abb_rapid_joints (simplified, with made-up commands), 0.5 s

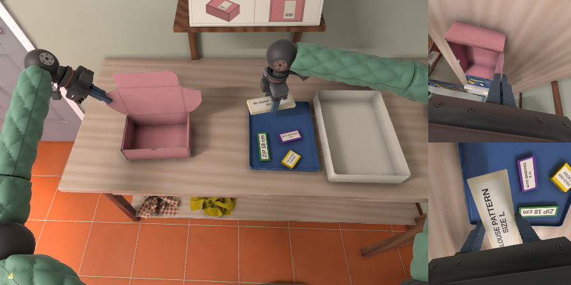R joints 103 47 -93 105 100 -94 -24, 761 -208 119, 0 0 -100, -99 14 0, 57. L joints 96 43 -85 62 130 -96 -82, 936 323 167, -20 -61 -76, 95 -30 0, 2. Torso joints 451. Base. Camera 245 154 856, 50 -14 -86, -33 -94 -3
T_ROB_R: MoveAbsJ [103.2,46.8,-92.7,104.8,100.0,-94.2,-23.9], v10, fine, tool0;
T_ROB_R: g_MoveTo 56.8;
T_ROB_L: MoveAbsJ [96.2,42.7,-85.2,62.3,130.0,-96.0,-82.1], v10, fine, tool0;
T_ROB_L: g_MoveTo 1.9;
Set_torso [451.2];
Set_base [0.0,0.0,0.0];

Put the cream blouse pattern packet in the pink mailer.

T_ROB_R: MoveAbsJ [103.2,36.8,-92.2,104.0,101.2,-92.7,-11.1], v300, fine, tool0;
T_ROB_R: g_MoveTo 55.1;
T_ROB_L: MoveAbsJ [96.1,42.7,-85.2,62.4,130.0,-95.9,-82.1], v10, fine, tool0;
T_ROB_L: g_MoveTo 0.0;
